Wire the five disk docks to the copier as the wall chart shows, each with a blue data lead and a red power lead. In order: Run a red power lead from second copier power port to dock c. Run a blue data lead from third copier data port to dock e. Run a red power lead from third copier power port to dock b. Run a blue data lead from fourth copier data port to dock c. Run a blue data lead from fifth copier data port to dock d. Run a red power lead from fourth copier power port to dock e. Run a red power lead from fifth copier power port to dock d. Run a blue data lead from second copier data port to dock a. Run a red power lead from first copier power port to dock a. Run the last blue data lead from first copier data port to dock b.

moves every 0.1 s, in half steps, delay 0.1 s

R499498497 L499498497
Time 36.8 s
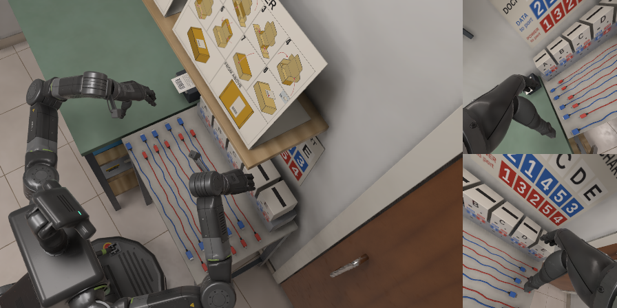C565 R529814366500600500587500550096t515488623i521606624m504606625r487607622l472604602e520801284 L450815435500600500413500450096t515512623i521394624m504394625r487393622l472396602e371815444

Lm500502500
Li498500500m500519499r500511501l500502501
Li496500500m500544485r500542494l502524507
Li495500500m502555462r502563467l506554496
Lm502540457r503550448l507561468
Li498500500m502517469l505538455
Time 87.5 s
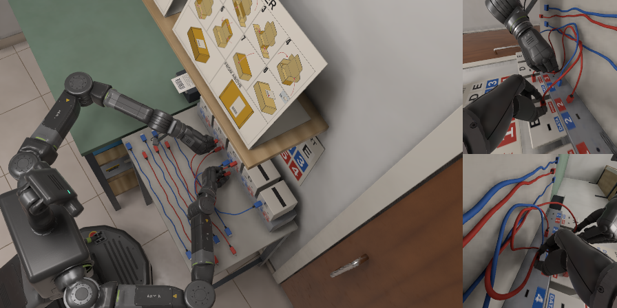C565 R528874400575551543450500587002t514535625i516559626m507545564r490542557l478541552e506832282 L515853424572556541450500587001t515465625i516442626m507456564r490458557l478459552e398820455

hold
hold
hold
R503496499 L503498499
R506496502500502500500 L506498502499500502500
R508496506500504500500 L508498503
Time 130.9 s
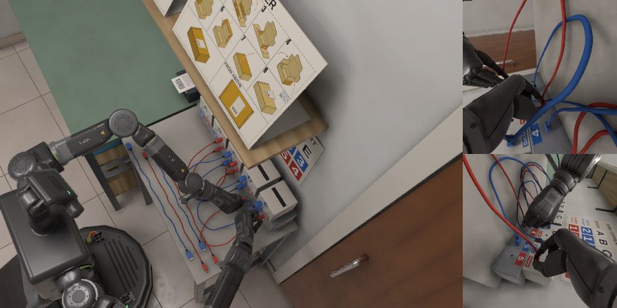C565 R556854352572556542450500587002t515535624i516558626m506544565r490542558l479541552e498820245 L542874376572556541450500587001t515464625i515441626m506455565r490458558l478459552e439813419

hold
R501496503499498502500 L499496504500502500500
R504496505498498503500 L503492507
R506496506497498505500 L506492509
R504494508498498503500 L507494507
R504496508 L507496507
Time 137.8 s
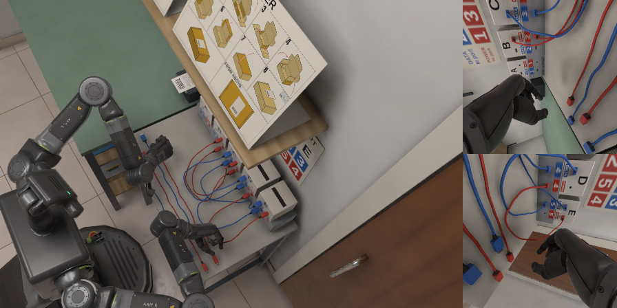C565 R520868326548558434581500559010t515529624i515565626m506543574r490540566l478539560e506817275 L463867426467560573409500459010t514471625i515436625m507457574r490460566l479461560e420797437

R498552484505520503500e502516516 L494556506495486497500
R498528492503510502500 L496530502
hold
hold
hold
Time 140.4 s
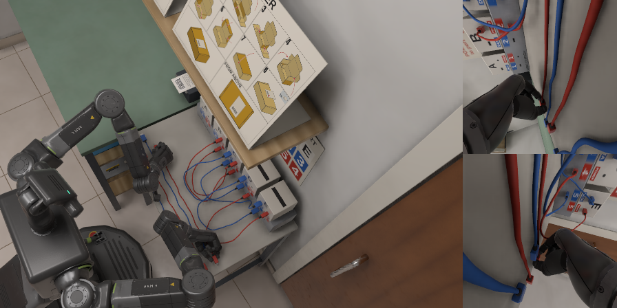C565 R520882324542551425587500549000t515536625i515560626m506543574r490540565l479539559e506816287 L462882428460556573412500452001t515464625i515439626m507457574r490460566l479461559e427807434

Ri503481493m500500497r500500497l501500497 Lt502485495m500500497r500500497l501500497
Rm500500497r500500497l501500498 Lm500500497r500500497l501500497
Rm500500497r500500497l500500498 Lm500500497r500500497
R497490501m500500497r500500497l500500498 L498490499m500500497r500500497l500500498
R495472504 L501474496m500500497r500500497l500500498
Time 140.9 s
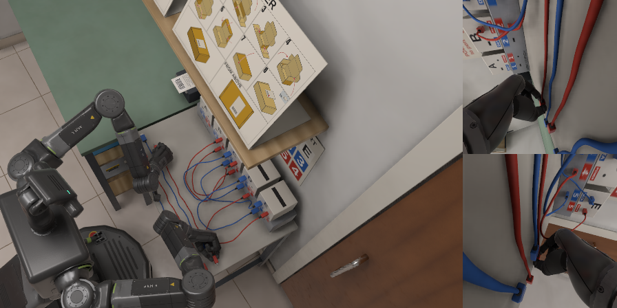C565 R520882324542551425587500549000t515537624i515560626m506543569r491540560l479539555e506816287 L462882428460556573412500452000t515463624i516440626m507456569r490460561l479461555e427806434

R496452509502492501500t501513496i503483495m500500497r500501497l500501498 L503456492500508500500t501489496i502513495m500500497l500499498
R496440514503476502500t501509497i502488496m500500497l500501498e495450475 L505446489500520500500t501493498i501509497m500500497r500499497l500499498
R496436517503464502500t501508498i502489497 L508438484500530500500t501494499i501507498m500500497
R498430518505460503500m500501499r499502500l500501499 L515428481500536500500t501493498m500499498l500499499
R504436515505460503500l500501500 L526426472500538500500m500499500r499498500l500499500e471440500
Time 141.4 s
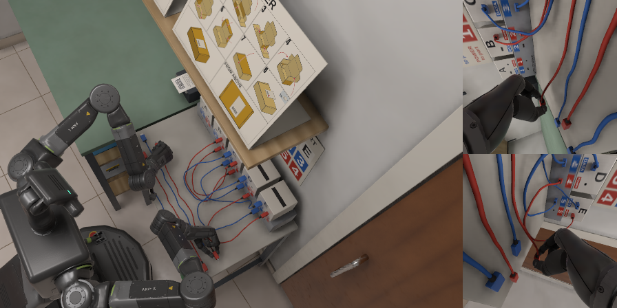C565 R519870327553553434578501563001t515535625i516558626m507544565r491541557l479540552e505805280 L464870425471556578406500465001t515464625i516440626m507456564r490459557l479460552e422796436

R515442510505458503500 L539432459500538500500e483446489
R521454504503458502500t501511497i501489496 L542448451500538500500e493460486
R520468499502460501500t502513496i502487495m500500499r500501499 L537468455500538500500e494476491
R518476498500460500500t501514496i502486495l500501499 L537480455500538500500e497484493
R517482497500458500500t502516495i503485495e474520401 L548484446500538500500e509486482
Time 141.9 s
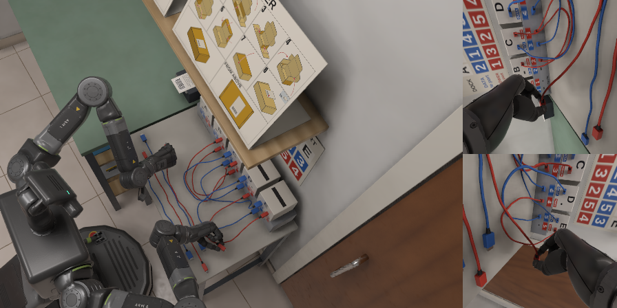C565 R524859330571556457552500585001t515535625i516558626m507545564r490543557l478541552e500799260 L474858416497555583400500497001t515464624i516440626m507455565r490457558l478459552e419787433

R521482494500458500500t502517494i503484494m500500499r500500499e469530395 L560484434498538499500
R524482492502458501500t502517494i503483494e462538398 L568482427498538499500
R527482492502458501500e457542402 L567482424498538499500t501492497i501509497
R530484491500460500500e456542411 L566482426500538500500t501490497i501510497m500500499r500500499
R530486491500460500500e455532427 L568482427500538500500t501489496i501511496l500499499e524524489
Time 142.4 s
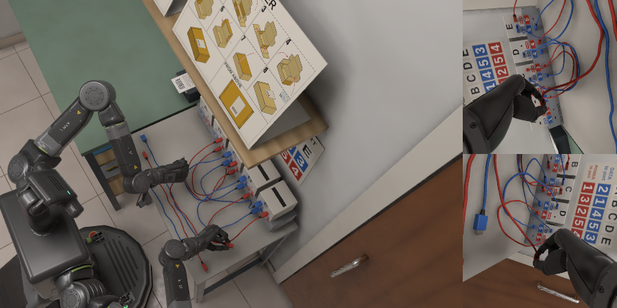C565 R531855330581556484519500598000t514536625i517558626m507545563r490543556l478542551e491807236 L491854398523556580404499528001t515464624i516440626m507455565r490457558l478459552e425785426

R529488493500458500500 L568484430498538499500t502487496i502512496m500500498e522532496
R528490494502458501500 L568484430498538499500t502486495i502514495r500499499
R525492495502458501500e468522457 L568482430498538499500t502485495
R527498496500460500500e479520474 L561482433498536499500
R530506498500462500500e489510491 L550484447498534499500r500500499
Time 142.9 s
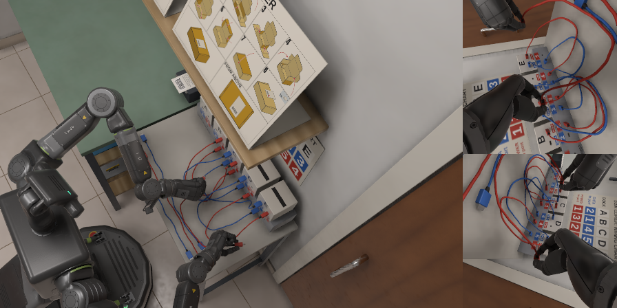C565 R538853329581557512485500599000t514536625i517558626m507545563r490543556l478542551e483812225 L509850380546556569418499557000t515463624i516441625m507455563r490457557l478458551e430789422

R537510503501466498500 L541490460498532499500
R541522508501474498500 L538492472498528499500
R542538513501480498500t503514495i502485494e524500525 L536496478498522499500
R539550517500482500500t502509498i500490497e529524529 L538496482500520500500e508510498
R532554535502482497500 L553504492500522500500t502489496i502511496
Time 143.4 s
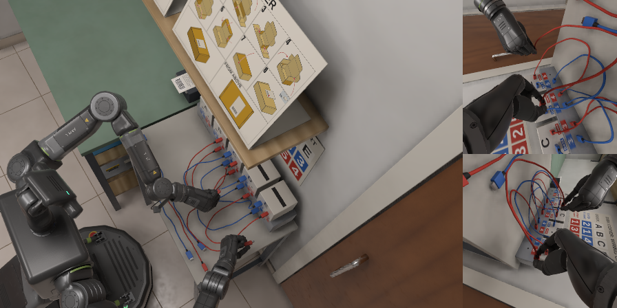C565 R548860331577556531462500593001t515536625i517558626m507545563r490543556l478542551e486813229 L520849371561556556433500574000t515463624i516441625m507455563r490457556l478458551e432792421

R519552561504480493500m500500501r500500501l501499501e525526524 L574508508499526497500t501492498i501508498e513520494
R509546580504484491500e546542562 L578516523498526499500t502490497i502510497
R506536588503488492500t501511496i502488496e543538565 L571514530498524499500t502488496i502511496
R509528573502494494500t501513496i502487496 L555514529500516500500t502487496i502513496
R519514551m500500499r500500499l500501499 L543506526t502485495i502514495
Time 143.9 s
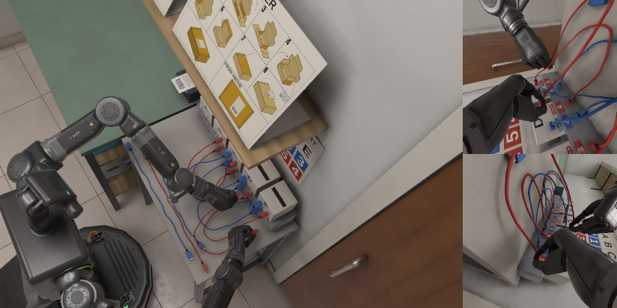C565 R553872347574552542451500587001t515535625i516558626m507545564r490543557l479541552e497821243 L538852373571556543449499586001t515463624i516441625m507455563r490457556l478458551e435796419

R517506525t501510497i502490497 L525500517t501488496i501511496
Rm500500501l500500501 Lt501493498i501507498
R501498503r500500501 Lt501494498m499500501r500500501
R498494503 Ll501501501
Lm500500502r500501501
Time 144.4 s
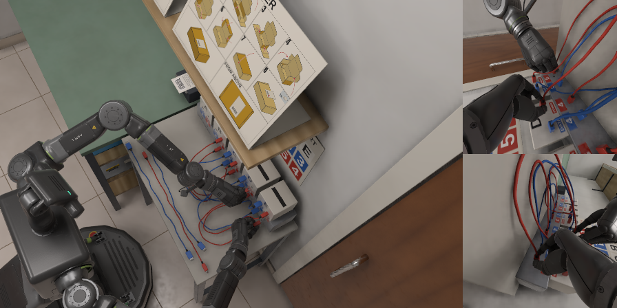C565 R556873352575551543451500587001t514535625i516558627m507545565r490542557l478541552e498824246 L543852376572556542450499587001t515464624i516440626m506455563r490457556l478458551e436796418

hold
hold
hold
hold
R501496506497502505500 L498500506497502505500
R504496508493506510500 L503500509493502510500e503476481
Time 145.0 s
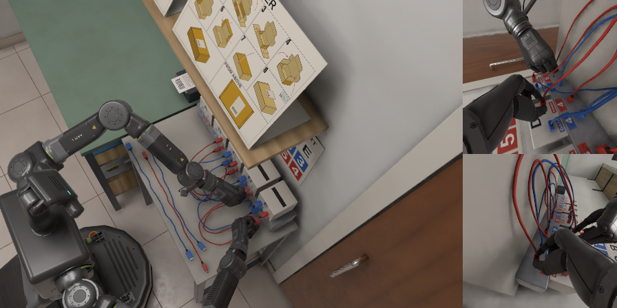C565 R556873352575552542451500587001t514535625i516558627m507545565r490542558l478541553e498823246 L543853376571557541450499587001t515464624i516440626m507455565r490458557l479459552e436795418

R506494509493508510500e508474520 L505498511492502512500e505476474
R508496506496508507500t501512497i501488496e508474520 L506496509494500508500e507482476
R508496506t501510497i501490497r500500499l500500499e506486516 L506498506e506494484
R508496506499502502500t502512497i502488496 L507498504e504504493
R508496506t502513496i502487496m500500499 L506496506e506506499
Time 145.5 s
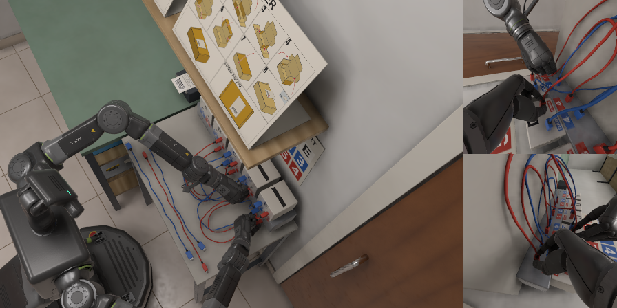C565 R558873354574556537455500589001t514535625i516558626m507545565r490542557l478541552e500817251 L545853378568563539451500587001t515464624i516440626m507455565r490458557l479459552e436792414

R508498506t502515495i502485495 L506498506e504510498
Rt502516495i502484494m500500498r499501499 Le503506499
Rt502517494i503483493 Lt499492498i501509498
Rt502518494i503482493l500501499 Lt499490497i501510497m500500499r500499499
Lt500489497i502511496l500499499
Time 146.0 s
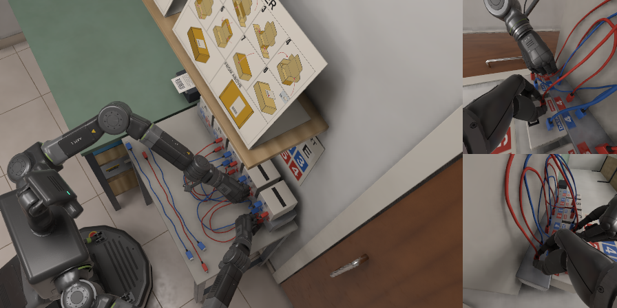C565 R559873354573557537454500589001t514536625i516558626m507545563r490543556l478542551e501819251 L545853378568563538451500587001t516464624i516440626m507455564r490458557l479459552e437793414

Lt500487496i502513496
Lt500486495i502514495m500500499
Lt501485495i502514495r500500499
Rt503522492i504479492 Lt501482493i503518493
R508496506t504529488i506472487 L502500508t502475489i505525489
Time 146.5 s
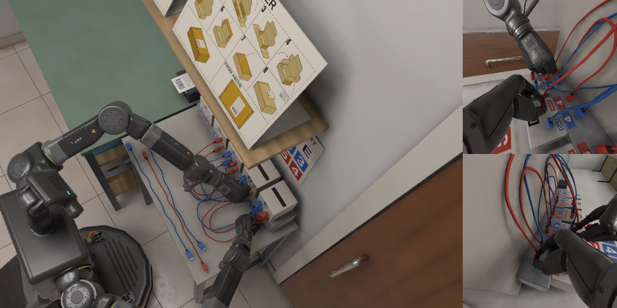C565 R559873354574557537455500589000t515536625i517558626m507545563r489543556l478542550e501818251 L546853378568563538451500587000t515463624i516441626m507455563r490457556l478458551e437793414

R513498506t504530487i504471486 L507502512t502474489i505526488e504512501
R514500507501500498500i502471486 L509502516e502514504
R519500508503500495500 L511502517t502474489e504518505
R521500509504502493500 L513502521e503518507
R522500510504502493500 L514502522e503518507
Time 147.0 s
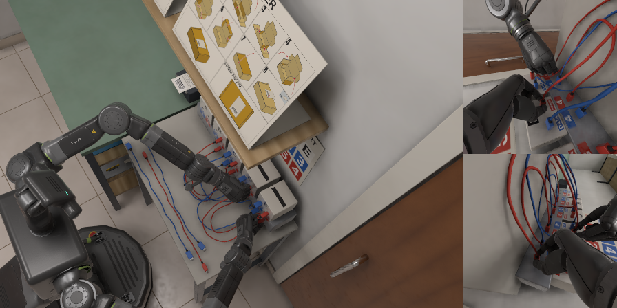C565 R560874355575554538454500589000t514536625i516557626m507545563r489543556l478542550e501822252 L547853379568563538451500587000t516463624i516441625m507455563r490457556l478458551e437796415

R521498509504502491500 L513504521e507520504
R523498508 L514502519e500518507
R523498508503502495500 Le504518505
R521500509
R514498504 L506502513e499512509
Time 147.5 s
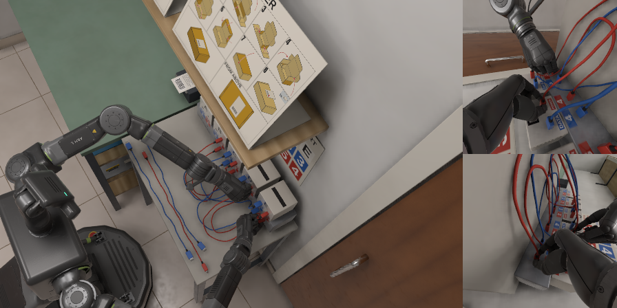C565 R561874355577550540454500589000t515536625i516557626m507545563r489543556l478542550e501824252 L547853379568563538452500588000t516462624i516441625m507455563r490457556l478458551e438799416

R504496501 L501500506e499510509
R497496501 L496500499
R491494499 L492498494
hold
R493494500 L492496497
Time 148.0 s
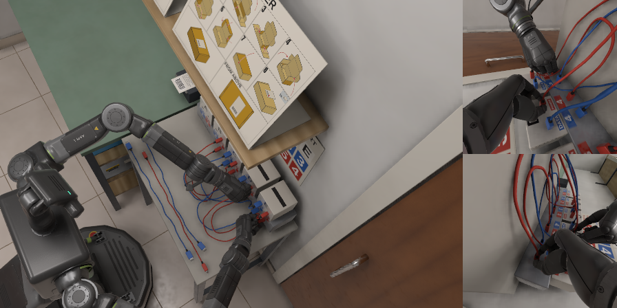C565 R560874355577550539455500589000t514536625i516557626m507545563r489543556l478542551e500821251 L547853379568563539451500587000t515463624i516441625m507455563r490457556l478458551e437800418

Lt501482493i503519492m500499499
L494496498t500488496i502513496
Lt501485494i503516494
Rt504527489i505474488 Lt501484494i503517494
Rt503524491i504476490e500516500 Lt501487496i502513495
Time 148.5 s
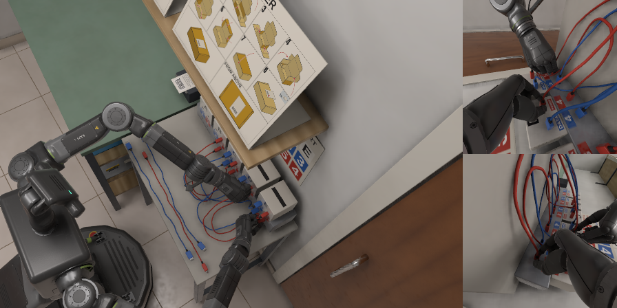C565 R560874355577550539455500589000t514536625i516557626m507545563r489543556l478542551e500821250 L547853379568563539451500587001t515463624i516441626m507454562r490457556l478458551e437800418

Rt503522492i504478491 Li502514495
Rt503521492i503479491e497530493 Lt501485495
Rt503520493i503480492 Lt502484494i503515494
Re494540491 Lt502483494i503516494
Rt506518494i493485494e493542493 Lt502484494
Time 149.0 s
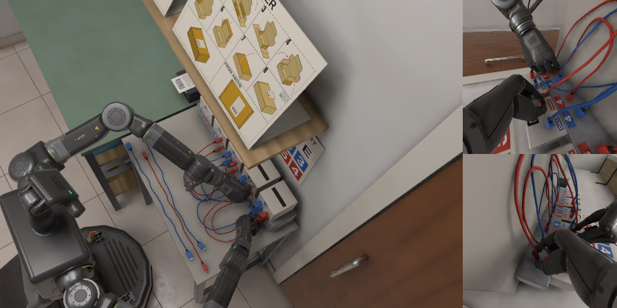C565 R560874354577550539455500589000t508537624i520556626m507545563r489543556l478542551e499825249 L547853379568563539451499587001t515463624i516441626m507454562r490457556l478458551e437800418

Rt508515495i499486494e493544496 Lt501488496i501512496
Rt508509497i500491496m500500503r500499502l501499502 Lt500496499i500504499
R497492501t507498499i498502498m500498507r500499503l501499503 L493498496t500501500i500499500
R496492499t507491500i498509499m500500508r500498508l501498507 L491498496t500501500i500499500
R492494497t506490501i498510500m499499508l500498504 L489498495t500502500i500498500
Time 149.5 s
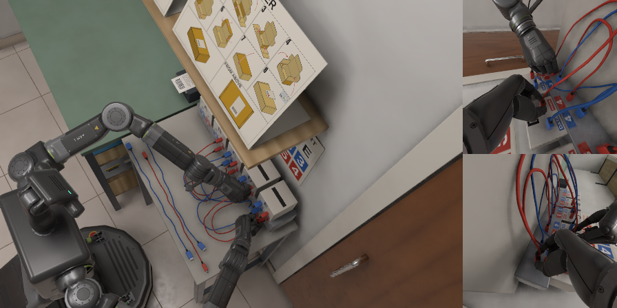C565 R560873354577550539455500589004t513533624i516561625m507543569r490542560l479541554e498831248 L546853378568563539451500587004t514466625i516439626m507454562r490457556l478458551e437800418

R479496491498500503500i498509500m499500505l500499504 L476498489503500495500t500502500i500498500
R467494485496500507500t500497500i499504500m500500502r500499503l500499504 L461498479506500492500t501506500i500495500m500500502r500501501l500501501
R451484480494504508500i499500500m500500501r500500502 L444494472505494489500t501507500i500495500m500503504r500503503l500500503
R442474478495508511500i500499500 L437488472504484491500m500503506r500502506l500501504
R440464482497514508500 L437486475503476492500m499501504r500500505l501503504
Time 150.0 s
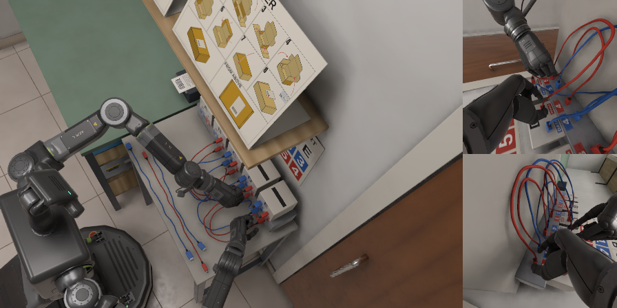C565 R551871350576555536457500590014t515526624i515568625m506543574r490540566l479539560e496827242 L537852374569557543447500585012t515473625i516434626m507457566r490460559l478459554e434803424

R446458488498522503500l500500499 L443486477502472497500m499500506r500500503l501502505e503492492
R448450492499528502500 L439486483501468498500r500500502
R445440492500534500500 L421486493502464501500m500500505r500500502
R438440488500536500500 L407490506500460500500r500500502l500500502
R437450487501538498500 L418494522500458500500r500500502
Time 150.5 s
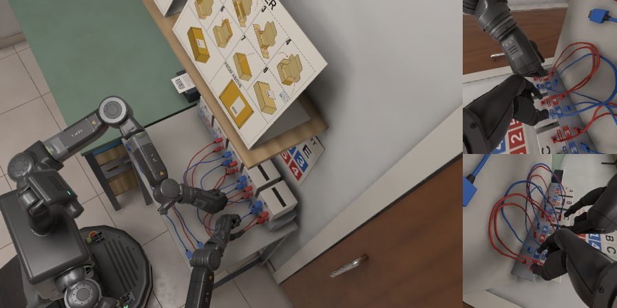C565 R538859347581556517479500598014t515526624i515567625m506543574r490541566l478539559e494828239 L519850371556556561426501567013t515473625i516433626m506457573r490459564l479461559e434801423

R446466488500538500500 L433502539502458501500m500499501r500500502e499490497
R458482491500538500500 L437510559501460503500e492492509
R467492495500536500500 L430514573501462503500e481496526
R469498496498536499500 L424514582502464501500e475496531
R470500494498536499500 L421516582502464501500
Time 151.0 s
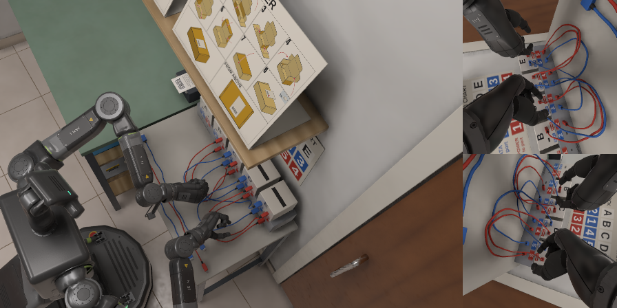C565 R528854343582556492510500600014t515526624i515567625m506543574r490541566l478539559e498830246 L502852386534556576408501540014t515474625i516433626m506456574r490459566l479461560e431800427

R469506492500538500500 L420516584502464501500
R472510491500538500500 L421518587501464503500
R471512493497538501500 L422518588501464503500e462508542
R471510493497538501500 L422518588501464503500e461502537
R473510494498536499500 L422516585501464503500
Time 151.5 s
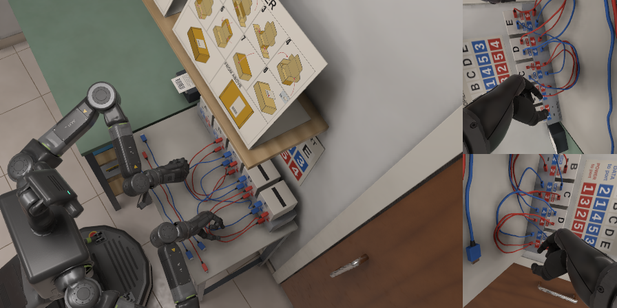C565 R522857340576556467540500592014t515526624i515567625m506543574r490541566l478539559e503835261 L482856407510556582401501512014t515474625i516433626m506456574r490459566l479461560e422801437

R476512493498536499500 L423514583501464503500
R478512497499532502500e509506562 L429516575499468502500
R478512500499530502500e517440557 L437514569500472500500
R481510499500530500500e517370564 L441512564502470501500e464494522
R484510494498534499500e507344572 L443510563502466501500e474482514
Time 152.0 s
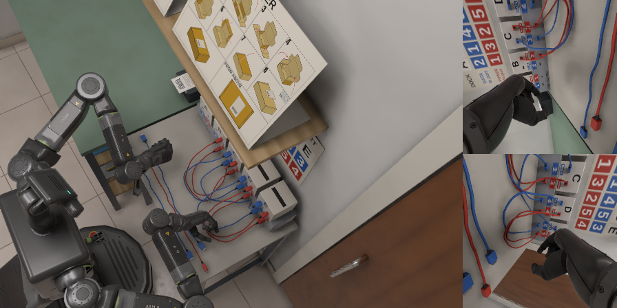C565 R516860339564556448563500578014t515526624i515567625m506543574r490541566l478539559e506826276 L465860425488556582401500485014t515474625i516433626m506456574r490459566l479461560e411803446

R481520489502538501500e494372578 L443516561500464500500e472494517
R473532487504538505500e488414576 L441526559496466499500e459514526
R468546491507534504500e488456569 L446546548492470497500e466532526
R469558496508528506500e491484561 L453564534492474497500e479542520
R477556499508522506500e492498548 L466564516492478497500
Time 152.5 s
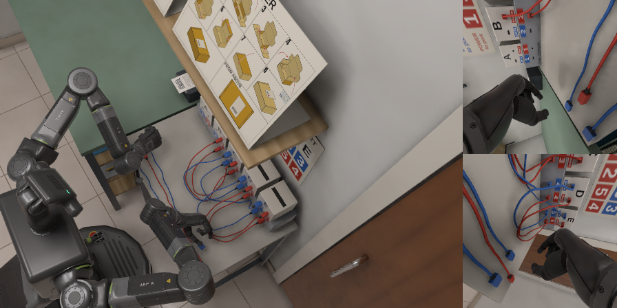C565 R509870336546559434583499556014t515526624i515567625m506543574r490541566l478539559e504806294 L451869438468560573409500460014t515474625i516433626m506456574r490459566l479461560e403807451

R484546499507518507500e493498536 L477554506492480497500
R488528499507512504500e494496523 L487532501495486497500
hold
hold
hold
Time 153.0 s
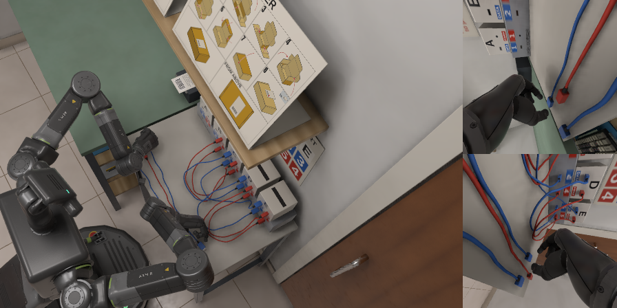C565 R507877336538563432587500549014t515526624i515567625m506543574r490541566l478539559e503806299 L448877439462563568413500451014t515474625i516433626m506456574r490459566l479461560e404812452

hold
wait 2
R501500496 L499498497
L501498496
hold
hold
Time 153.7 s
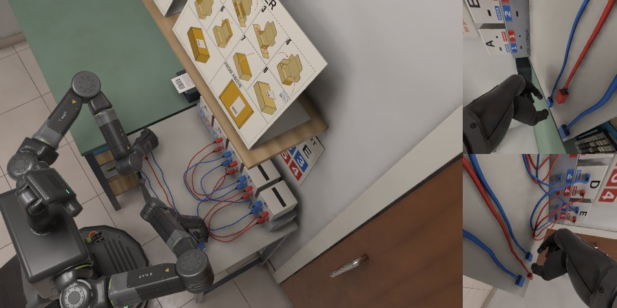C565 R507877336538563433587500549014t515526624i515567625m506543574r490541566l478539559e503806299 L448877438462563568413500451014t515474625i516433626m506456574r490459566l479461560e404812452

hold
R491504506495488497500e494488520 L501506498508500506500
R486510514492476494500e486476539 L501514498516498508500
R482512519488468492500e485480545 L501520498
R483512518490468493500e489492534 L500520500
